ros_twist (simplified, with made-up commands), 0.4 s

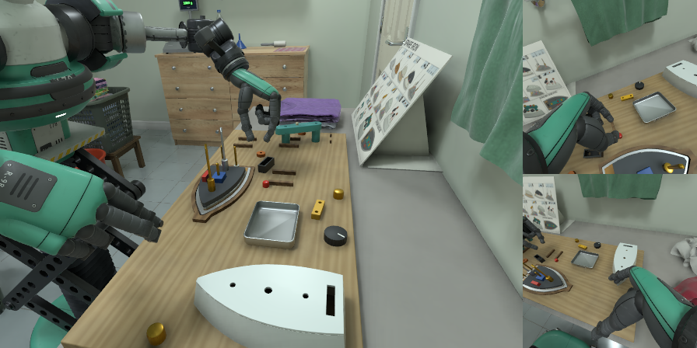R 419 -288 153, -17 57 -80, 98 2 -20, 96, tips 15 -9 124, 23 102 126, 7 103 125, -10 40 66, -21 39 60. L 531 29 138, 0 -35 -94, -100 -1 1, 9, tips 15 -30 124, 15 -63 125, 6 -44 74, -10 -40 66, -21 -40 59. Base. Camera 669 -533 364, -21 85 -48, 98 21 -4

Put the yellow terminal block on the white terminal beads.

right_twist: {linear: {x: 0.000, y: 0.000, z: 0.000}, angular: {x: 0.00, y: 0.00, z: 0.00}}
right_gripper: {position: 0.096}
right_thumb: {thumb_x: 0.000, thumb_y: 0.000, thumb_z: 0.000}
right_index: {index_x: 0.000, index_y: 0.000, index_z: 0.000}
right_middle: {middle_x: 0.000, middle_y: 0.000, middle_z: 0.000}
right_ring: {ring_x: 0.000, ring_y: 0.000, ring_z: 0.000}
right_little: {little_x: 0.000, little_y: 0.000, little_z: 0.000}
left_twist: {linear: {x: 0.171, y: -0.084, z: -0.105}, angular: {x: 0.01, y: 0.00, z: -0.24}}
left_gripper: {position: 0.009}
left_thumb: {thumb_x: 0.000, thumb_y: 0.000, thumb_z: 0.000}
left_index: {index_x: 0.000, index_y: 0.000, index_z: 0.000}
left_middle: {middle_x: 0.000, middle_y: 0.000, middle_z: 0.000}
left_ring: {ring_x: 0.000, ring_y: 0.000, ring_z: 0.000}
left_little: {little_x: 0.000, little_y: 0.000, little_z: 0.000}
cmd_vel: {linear: {x: 0.000, y: 0.000}, angular: {z: 0.000}}
